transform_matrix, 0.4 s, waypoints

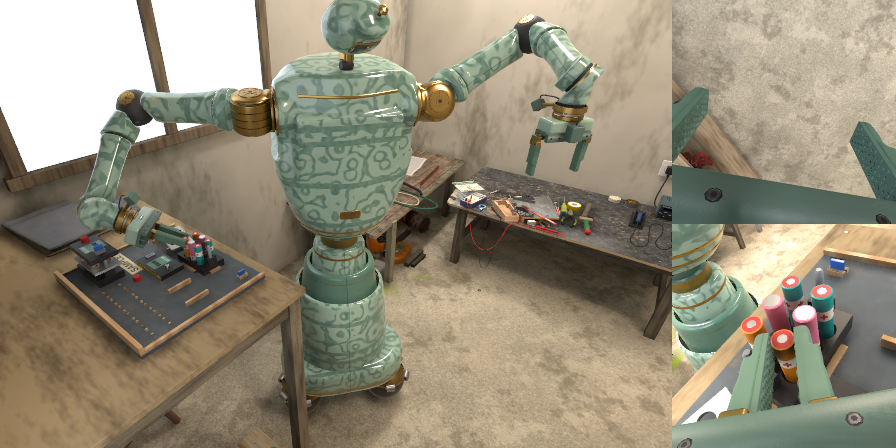R 195 -451 77, 14 90 -42, 99 -15 0, 17. L 341 456 252, 0 0 -100, 0 100 0, 110. Base. Camera 1129 -240 629, -85 17 -50, 20 98 0
right matrix: 0.059 0.989 0.138 0.195 0.414 -0.150 0.898 -0.451 0.908 0.004 -0.418 0.077; gripper: 0.017
left matrix: -1.000 0.001 -0.001 0.341 0.001 1.000 0.000 0.456 0.001 0.000 -1.000 0.252; gripper: 0.110
base: 0.000 0.000 0.000

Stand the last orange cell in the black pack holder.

right matrix: 0.060 0.989 0.136 0.195 0.413 -0.149 0.899 -0.451 0.909 0.002 -0.417 0.077; gripper: 0.000
left matrix: -1.000 0.001 0.000 0.342 0.001 1.000 0.000 0.456 0.000 0.000 -1.000 0.252
